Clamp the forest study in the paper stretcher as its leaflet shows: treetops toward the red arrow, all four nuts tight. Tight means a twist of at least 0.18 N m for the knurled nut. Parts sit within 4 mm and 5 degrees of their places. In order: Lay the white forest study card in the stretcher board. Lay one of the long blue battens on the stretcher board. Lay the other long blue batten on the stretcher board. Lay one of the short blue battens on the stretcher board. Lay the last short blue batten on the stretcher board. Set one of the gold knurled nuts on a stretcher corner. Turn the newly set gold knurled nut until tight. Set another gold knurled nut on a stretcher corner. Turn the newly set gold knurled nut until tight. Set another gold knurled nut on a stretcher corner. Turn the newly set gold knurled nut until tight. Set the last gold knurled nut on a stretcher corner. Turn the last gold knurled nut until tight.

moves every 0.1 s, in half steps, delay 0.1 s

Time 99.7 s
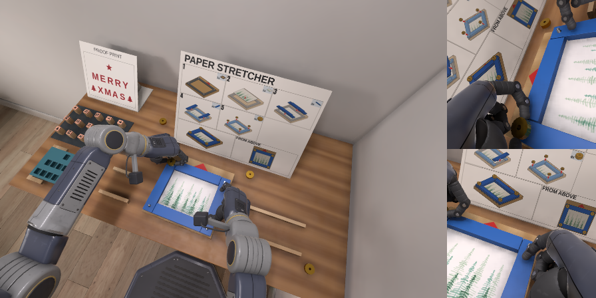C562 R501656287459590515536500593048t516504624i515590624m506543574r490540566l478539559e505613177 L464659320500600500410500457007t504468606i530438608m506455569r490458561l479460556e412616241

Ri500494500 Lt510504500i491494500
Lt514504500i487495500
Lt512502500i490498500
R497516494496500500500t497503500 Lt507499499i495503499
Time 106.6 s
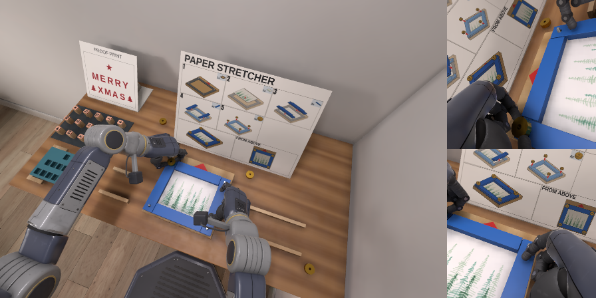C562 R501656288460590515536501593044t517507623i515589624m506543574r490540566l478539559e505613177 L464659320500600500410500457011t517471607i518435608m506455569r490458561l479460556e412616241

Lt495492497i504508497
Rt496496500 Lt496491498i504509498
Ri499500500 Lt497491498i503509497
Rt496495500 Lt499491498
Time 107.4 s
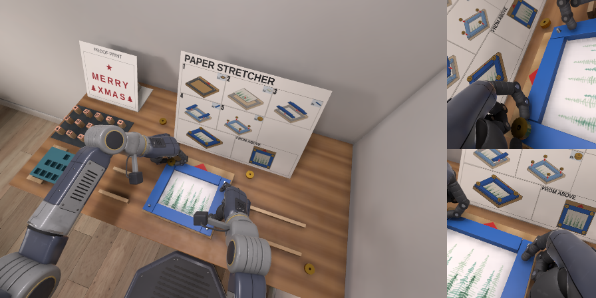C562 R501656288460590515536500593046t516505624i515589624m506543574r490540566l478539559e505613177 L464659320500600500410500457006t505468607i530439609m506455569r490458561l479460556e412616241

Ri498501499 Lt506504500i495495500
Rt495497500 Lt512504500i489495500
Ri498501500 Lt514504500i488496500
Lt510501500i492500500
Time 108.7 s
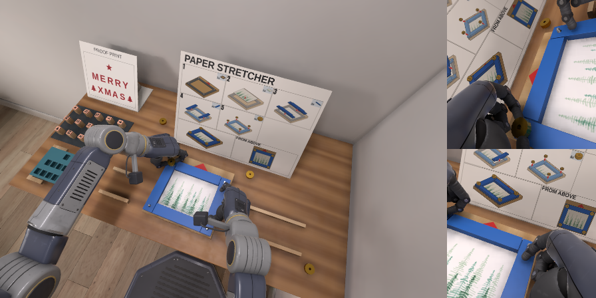C562 R501656287460590515536500593049t516502623i515589624m506543574r490540566l478539559e505613177 L464659320500600500410500457010t514470607i521436609m506455569r490458561l479460556e412616241

Ri499501500 Lt496491498i503509497
Rt496499500 Li501509497
Rt496500500 Lt499491498i500508497
Lt497500500i503501500
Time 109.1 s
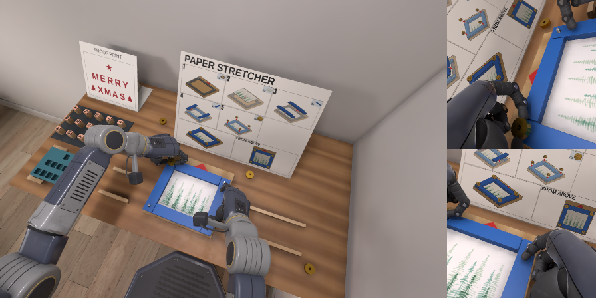C562 R501656287460590516536500593049t516502623i515589624m506543574r490540566l478539559e505613177 L464659320500600500410500457006t507468607i528439608m506455569r490458561l479460556e412616241

Rt497499501 Lt496503500i503498500
Li502497500
Rt498500500 Lt503504500i497495500
Rt498500500 Lt510504500i491494500
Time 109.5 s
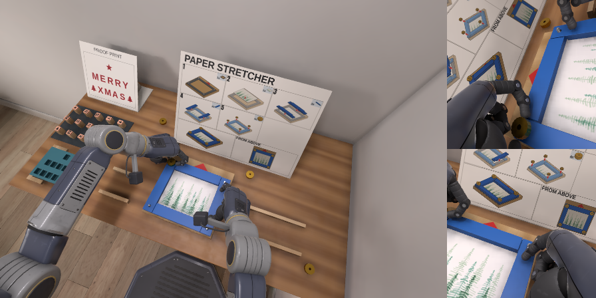C562 R501656287460590515536501593049t516503624i515589624m506543574r490540566l478539559e505613177 L464659320500600500410500457009t503470607i531437608m506455569r490458561l479460556e412616241

Rt497500499i498501499 Lt514504500i487495500
Rt497501500 Lt512502499i490498499
Lt507499499i495503499
Rt498501501i499500500 Lt502495499i499507499
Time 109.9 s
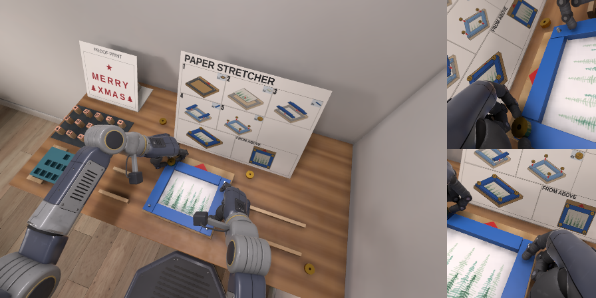C562 R501656287460590515536501593049t515503623i515590624m506543574r490540566l478539559e505613177 L464659320500600500410500457016t518474606i518432608m506455569r490458561l479460556e412616241

Lt500492498i501509498
Rt498501500 Lt498493499i501508498
hold
Lt497494498i502507497
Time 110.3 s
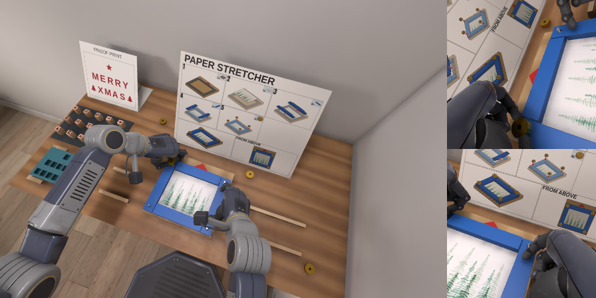C562 R501656287459590514536501593049t516503624i515590624m506543574r490540566l478539559e505614178 L464659320500600500410500457011t518471607i518436608m506455569r490458561l479460556e412616241

Lt496493498i503507498
Ri499499500 Lt495493498i504508498
Rt498502500 Lt495492498i505508497
Lt496491498i504509497
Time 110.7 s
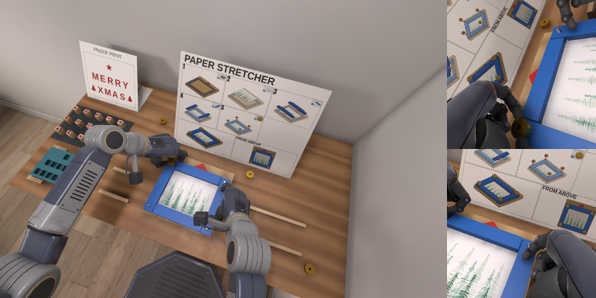C562 R501656287460590515536501593049t516503624i515590624m506543574r490540566l478539559e505613177 L464659320500600500410500457010t513471607i521436609m506455569r490458561l479460556e412616241

Ri499499501 Lt497491498i503509497
Lt499491498
Lt497499500i503502500
Ri499498500 Lt496502500i503498500
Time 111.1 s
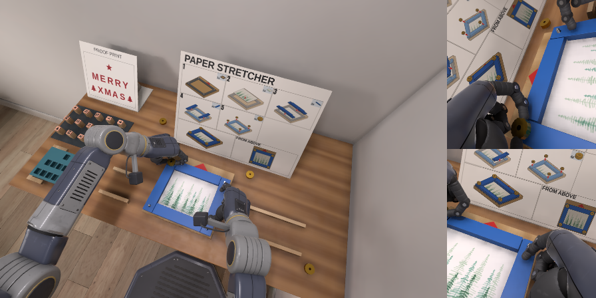C562 R501656287460590515536500593048t516503624i515590624m506543574r490540566l478539559e505613177 L464659320500600500410500457005t506467607i528439609m506455569r490458561l479460556e412616241

Lt496503500i503497500
Lt500504499i499496499
Rt498503500 Lt507504500i493495500
Lt513504500i488495500
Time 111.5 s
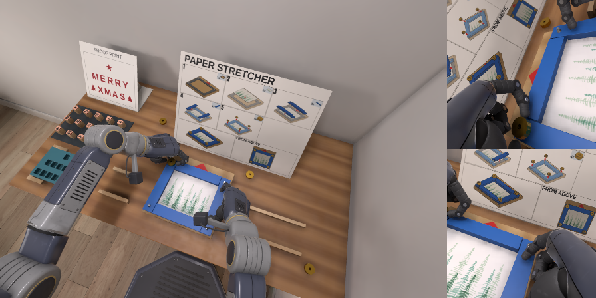C562 R501656287460590515536501593049t516503624i515590624m506543574r490540566l478539559e505613177 L464659320500600500410500457010t504471606i530436608m506455569r490458561l479460556e412616241

Lt514503500i489496500
Lt509500499i493500499
Ri498497500 Lt504496499i498505499
Lt501493498i500509498
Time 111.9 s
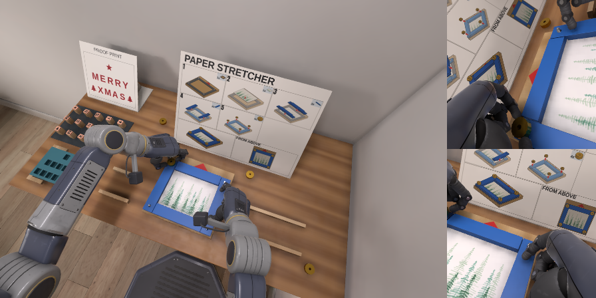C562 R501656287460590515536501593048t516503624i515590624m506543574r490540566l478539559e505613177 L464659320500600500410500457015t519473606i518432608m506455569r490458561l479460556e412616241

Lt499493499i501509498
Lt498494499
Rt499503501 Lt498494499i502507498
Rt498504501i499497501 Lt497494498i503507498
Lt496493498i504507498
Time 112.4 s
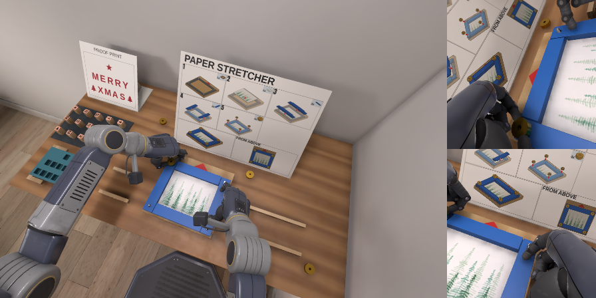C562 R501656287460590515536501593049t516503624i515590624m506543574r490540566l478539559e505613177 L464659320500600500410500457011t517471607i518436608m506455569r490458561l479460556e412616241

Rt498504500 Lt495492498i504508497
Ri499497500 Lt495491498i504509497
Lt496491498i503509497
Lt498491498i502509497
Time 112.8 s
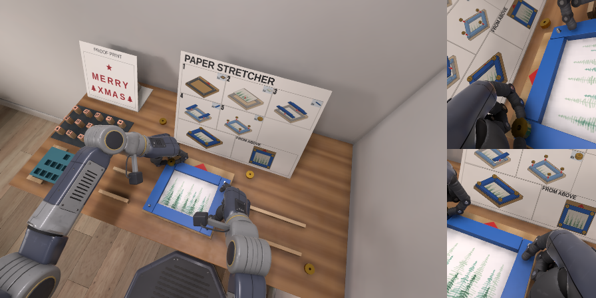C562 R501656287460590515536500593048t516503624i515590624m506543574r490540566l478539559e505613177 L464659320500600500410500457008t510469607i525437609m506455569r490458561l479460556e412616241

Ri499496500 Lt497498500i503503500
Lt496501500i502500500
Lt496503500i502497500
Rt498505500 Lt499503499i501497499
